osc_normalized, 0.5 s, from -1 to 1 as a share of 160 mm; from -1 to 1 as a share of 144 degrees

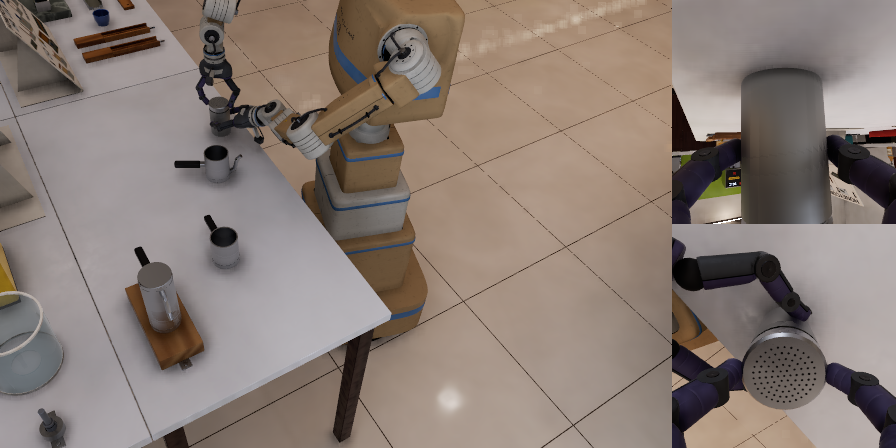R 429 -150 869, -1 0 -100, 93 -37 -1, 55, tips 0 -36 146, 0 36 146. L 425 -145 811, 60 -65 -47, 73 68 0, 52, tips 0 35 146, 0 -34 146. Base. Camera 540 1326 1965, -22 -63 -74, -96 25 7

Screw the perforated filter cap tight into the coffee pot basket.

[-0.002, 0.002, -0.008, -0.003, 0.000, -0.367, 0.40, 0.000, 0.074, -0.025, 0.000, -0.100, -0.038, 0.000, 0.000, 0.000, 0.000, 0.000, 0.000, 0.40, 0.000, 0.000, 0.000, 0.000, 0.000, 0.000, 0.000, 0.000, 0.000]
